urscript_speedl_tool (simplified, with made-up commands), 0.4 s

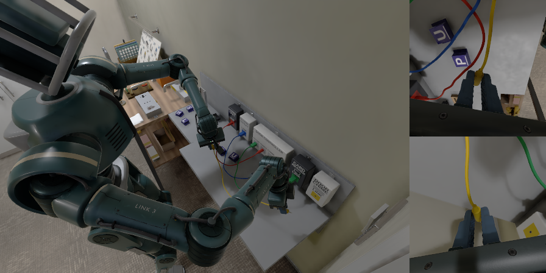R 200 709 327, 26 95 -17, 37 6 93, 12. L -38 710 637, 3 95 31, -98 9 -19, 13. Base. Camera 821, -8 71 70, 99 11 0

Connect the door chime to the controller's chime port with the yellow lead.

right: speedl(in_tool([0.014, -0.062, -0.044, -0.05, -0.04, -0.40]), a=5)
right: rq_move(255)
left: speedl(in_tool([0.116, -0.040, -0.078, 0.35, 0.07, 0.61]), a=5)
left: rq_move(255)
set_base([0.000, 0.000, 0.000])
